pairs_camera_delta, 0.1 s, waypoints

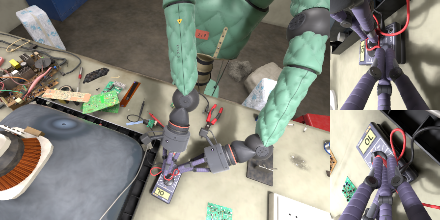R 5 195 545, -22 93 29, -75 -35 55, 8. L 57 195 559, -90 35 27, 4 -53 85, 2. Camera 617, 4 -51 -86

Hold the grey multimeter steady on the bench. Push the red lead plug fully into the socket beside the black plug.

R: position x=+0 y=+0 z=+0 rotation rx=+0.0 ry=+0.6 rz=-0.4 grip=+8 | L: position x=-1 y=+3 z=+10 rotation rx=+1.0 ry=+1.0 rz=-0.7 grip=-2
